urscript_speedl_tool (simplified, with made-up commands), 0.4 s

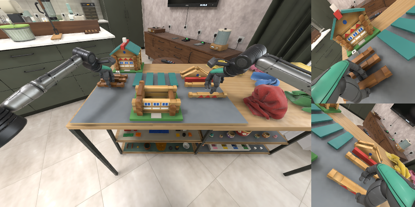R 280 309 444, -1 100 0, 1 0 100, 31, tips 15 24 124, 24 70 126, 6 70 125, -10 40 66, -21 39 60. L -275 342 549, 1 100 0, 0 0 -100, 23, tips 15 -27 125, 24 -64 126, 6 -67 125, -10 -41 66, -22 -39 60. Base. Head 0 29. Camera 376, 0 68 73, 100 0 0

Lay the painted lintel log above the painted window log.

right: speedl(in_tool([0.000, 0.000, 0.001, 0.00, 0.00, 0.00]), a=5)
right: rq_move(172)
right: set_thumb([0.000, 0.000, 0.000])
right: set_index([0.000, 0.000, 0.000])
right: set_middle([0.000, 0.000, 0.000])
right: set_ring([0.000, 0.000, 0.000])
right: set_little([0.000, 0.000, 0.000])
left: speedl(in_tool([0.008, 0.005, -0.064, 0.00, 0.00, 0.11]), a=5)
left: rq_move(245)
left: set_thumb([0.007, -0.053, -0.022])
left: set_index([-0.005, 0.033, -0.012])
left: set_middle([0.000, 0.037, -0.013])
left: set_ring([0.000, 0.000, -0.010])
left: set_little([0.002, 0.000, -0.008])
set_base([0.000, 0.000, 0.000])
set_head([0.00, 0.00])
